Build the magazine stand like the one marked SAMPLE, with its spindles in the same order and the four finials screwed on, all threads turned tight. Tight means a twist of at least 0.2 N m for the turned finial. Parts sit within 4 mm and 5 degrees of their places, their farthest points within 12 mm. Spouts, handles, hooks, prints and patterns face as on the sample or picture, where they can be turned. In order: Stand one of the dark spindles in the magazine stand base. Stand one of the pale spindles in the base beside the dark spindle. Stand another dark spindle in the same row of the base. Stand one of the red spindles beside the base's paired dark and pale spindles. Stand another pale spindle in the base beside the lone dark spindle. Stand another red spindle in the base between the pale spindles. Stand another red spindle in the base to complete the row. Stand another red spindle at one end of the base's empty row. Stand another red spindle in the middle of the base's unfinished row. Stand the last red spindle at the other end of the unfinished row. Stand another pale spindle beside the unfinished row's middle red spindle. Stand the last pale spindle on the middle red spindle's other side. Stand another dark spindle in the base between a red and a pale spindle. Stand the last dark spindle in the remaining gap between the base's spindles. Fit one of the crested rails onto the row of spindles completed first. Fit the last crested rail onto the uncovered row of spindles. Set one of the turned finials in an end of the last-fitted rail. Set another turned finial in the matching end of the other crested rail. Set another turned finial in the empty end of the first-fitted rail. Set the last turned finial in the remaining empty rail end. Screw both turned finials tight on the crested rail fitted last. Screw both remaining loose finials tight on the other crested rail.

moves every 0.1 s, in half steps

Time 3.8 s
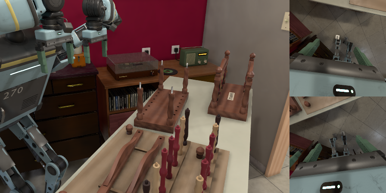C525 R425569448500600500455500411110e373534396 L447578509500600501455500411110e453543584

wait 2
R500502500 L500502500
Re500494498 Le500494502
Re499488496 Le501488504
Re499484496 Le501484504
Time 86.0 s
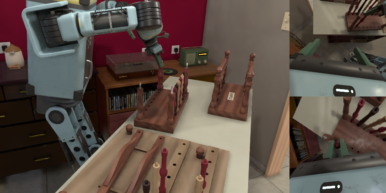C525 R521601561539591517539500408016e502528479 L492577632552577463442500419110e394548683

R500516498
R502514500
R502516500
R500516500
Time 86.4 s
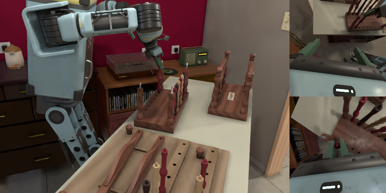C525 R521604561539591517539500408016e503530479 L492577632552577463442500419110e394548683

R500522500
R500526500
R502530500
R504530501
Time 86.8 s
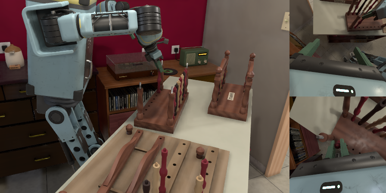C525 R521608561539591517539500408016e503533480 L492577632552577463442500419110e394548683

hold
hold
hold
hold
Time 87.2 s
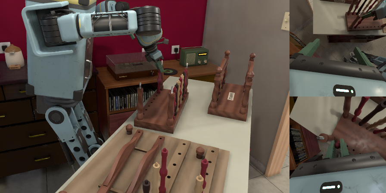C525 R522609562540590517539501408016e503533480 L492577632551577463442500419110e394548683

R499514496
R497506496496500503516
R498504498
R500502498
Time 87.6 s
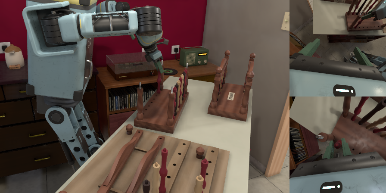C525 R521609561539591516539500408024e503533480 L492577632551577463442500419110e394548683

hold
hold
hold
hold
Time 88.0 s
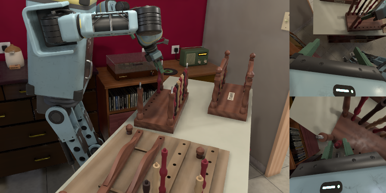C525 R521609561539591516539500408032e503533480 L492577632552577463442500419110e394548683

R500490500
R500478498
R500458490e495468487
R499446476500502500500e494458473
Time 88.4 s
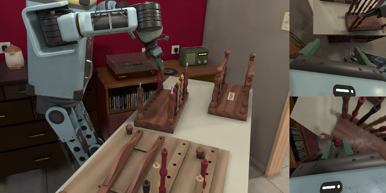C525 R521604560539591516539500408032e502530479 L492577632552577463442500419110e394548683

R499442445500506500500
R496454413500510500500
R498464394500514500500
R499476388500518500500
